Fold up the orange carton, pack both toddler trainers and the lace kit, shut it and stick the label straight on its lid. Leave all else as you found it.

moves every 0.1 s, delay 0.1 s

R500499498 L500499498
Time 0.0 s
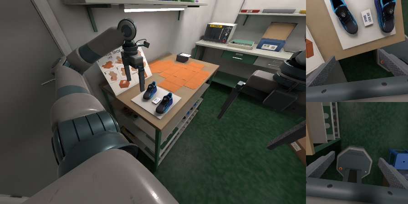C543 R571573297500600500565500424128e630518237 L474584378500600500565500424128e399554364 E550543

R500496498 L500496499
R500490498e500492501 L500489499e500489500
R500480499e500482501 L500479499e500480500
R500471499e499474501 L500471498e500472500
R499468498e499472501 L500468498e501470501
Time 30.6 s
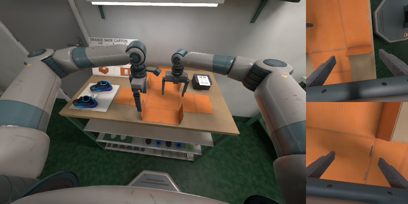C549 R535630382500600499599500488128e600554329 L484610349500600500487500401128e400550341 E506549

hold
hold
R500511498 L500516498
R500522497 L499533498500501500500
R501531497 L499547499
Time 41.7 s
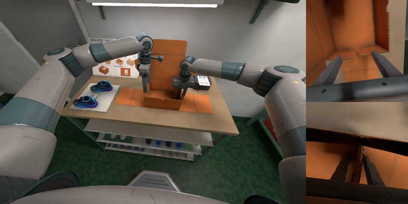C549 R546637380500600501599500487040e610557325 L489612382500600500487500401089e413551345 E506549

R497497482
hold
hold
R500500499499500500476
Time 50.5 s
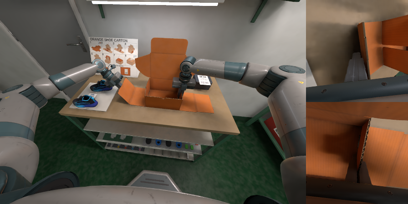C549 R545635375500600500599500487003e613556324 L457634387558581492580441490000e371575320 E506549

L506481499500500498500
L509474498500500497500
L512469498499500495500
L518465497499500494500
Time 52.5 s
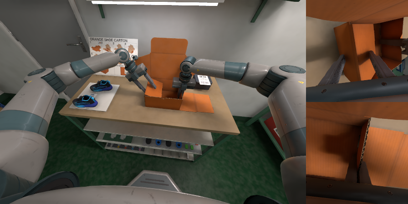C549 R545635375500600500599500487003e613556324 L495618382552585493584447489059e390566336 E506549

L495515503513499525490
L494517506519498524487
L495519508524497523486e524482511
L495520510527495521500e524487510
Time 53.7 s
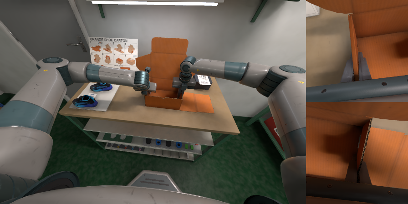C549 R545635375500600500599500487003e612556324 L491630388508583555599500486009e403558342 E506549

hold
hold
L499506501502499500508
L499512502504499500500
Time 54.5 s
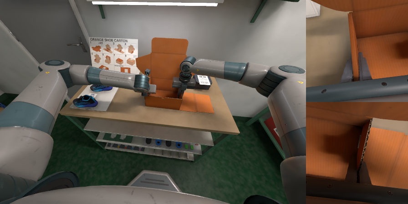C549 R545636376500600500599500487003e612557325 L491632389509581559599500486010e403561343 E506549

hold
hold
L499522506507499499510
L499522506507499499503
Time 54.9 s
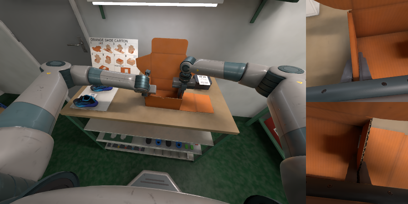C549 R546636376500600500599500487003e612557325 L491632390508581558599500486012e403562343 E506549

hold
L498521507
hold
hold
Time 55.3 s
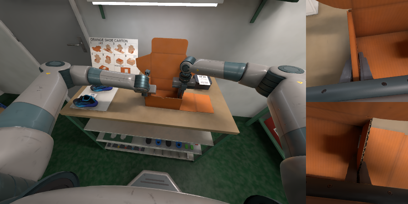C549 R545635376500600500599500487003e612557325 L492633389509581557599499486013e403562343 E506549

hold
hold
R500504498500500500529 L497515505506499501487e504509500
R500496498 L497511504504499501500e502505500
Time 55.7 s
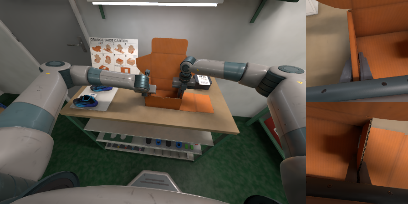C549 R545636376500600500599500487005e612557325 L491633389509581557599499486013e403562343 E506549

R500476500 L499509503503499501500e502507500
R499454500 Le500510499
R499438500
R502436499 L499509503
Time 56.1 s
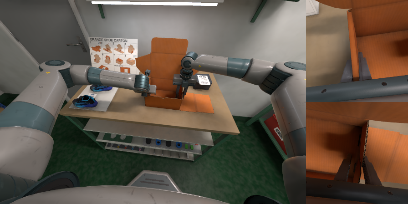C549 R545627375500600500599500487032e613553324 L491633388508582557599500486009e403561342 E506549

R511443498
R523454496
R540476494
R553495493499500500496
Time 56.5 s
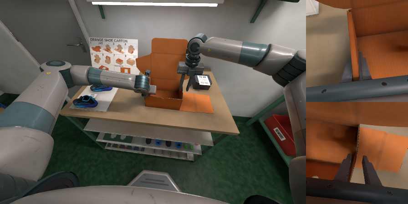C549 R550609374500600501599500487032e616543322 L491633388508582557599500486009e403561342 E506549

R561510493
R563515493500500500491
R563516492
R563516491500500500491
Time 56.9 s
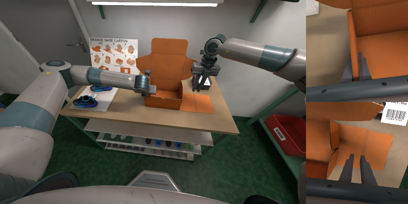C549 R570611372500600500599501487019e628544313 L491633388508582557599500486009e403561342 E506549

R563515492e532508468
R562517492500500499491e528507470
R559522492500500499500e526509470
R554530493
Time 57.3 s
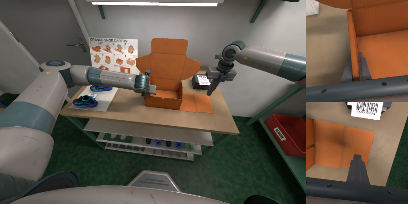C549 R591616369500600501599501487000e640547301 L491633388508582557599500486009e402561342 E506549

R541542495
R527551497
R513547498
R504535499
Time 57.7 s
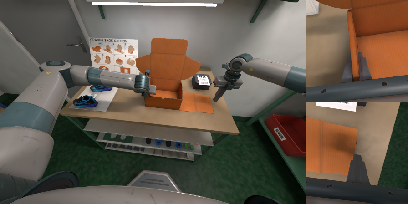C549 R604631367500600500599501487000e646553294 L491633388508582557599500486009e402561342 E506549

R500518500
R499508500
hold
hold
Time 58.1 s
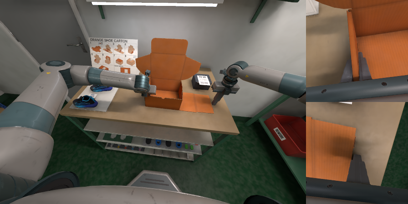C549 R605637367500600500599500487000e646557294 L491633388508582557599500486009e403561342 E506549

R496501500500501500500
R493501500
R493500500
R494499500
R496497500
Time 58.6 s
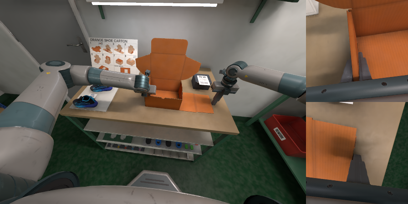C549 R604637367500600501599500486000e646557294 L491633388508582557599500486009e402561342 E506549

R498494500500500501500
R498490501501500506500
R497488501502500512500
R496486500502500518500
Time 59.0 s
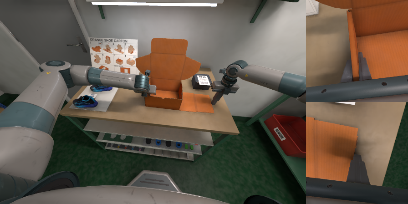C549 R604636367499600501599501486000e646557294 L491633388508582557599500486009e402561342 E506549

R494485500503500521500
R492481501503500523500
R488477501504500523500
R485475502503500524500
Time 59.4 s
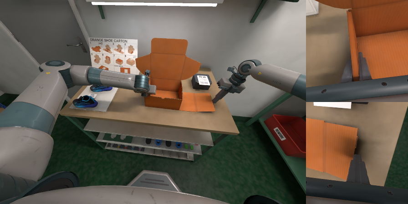C549 R603631367476597503596524486000e650558287 L490633388508582557599500486009e402561342 E506549

R481474503504500524500e507503488
R474474504503500524500e504505492
R467473505504500524500
R462476505503500522500
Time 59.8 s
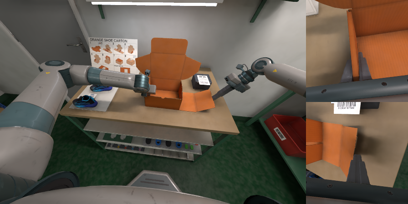C549 R598622368451587507586550488000e653559282 L490633389508582557599500486009e402561342 E506549

R460483505503500519500
R461494505501500514500
R465504504501500509500
R476516503500500503500
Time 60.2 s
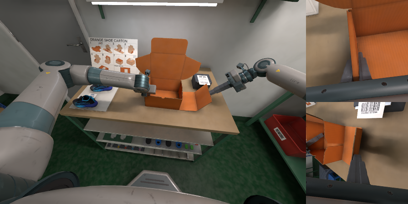C549 R586615370433573510573568490000e653563281 L491633389508582557599500486009e402561343 E506549

R484529501500500499500
R491539501499500494500
R495542501499500490500e492505513
R497536501498500489500e492502513
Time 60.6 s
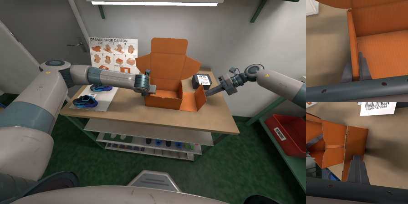C549 R580623370432573510572569490000e652567283 L491633388508582557599500486009e402561342 E506549

R496528500499500490500
R496517500499500493500
hold
hold
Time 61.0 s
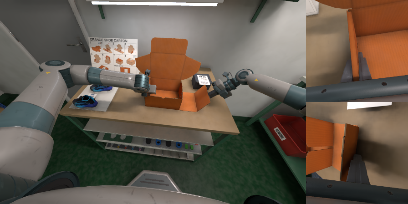C549 R579634371441580509579560489000e650567286 L490633388508582557599500486009e402561342 E506549

hold
hold
L499509503504499499500
hold
